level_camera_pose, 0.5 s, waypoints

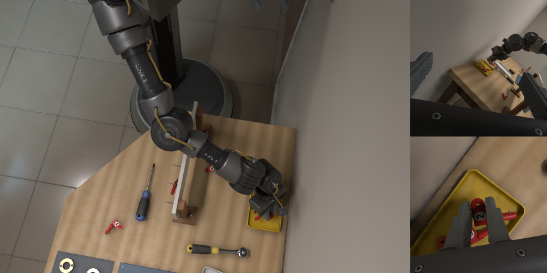R 210 1261 193, 19 90 -39, -76 -11 -64, 18. L 232 1100 866, 31 -1 -95, -87 -40 -27, 110. Camera 1325, 0 94 34, 100 0 0
R553815298519590461424489436018 L558775466531499405413460473110

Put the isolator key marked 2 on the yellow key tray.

R552824298519590461424489436000 L558775466531499405413460472110
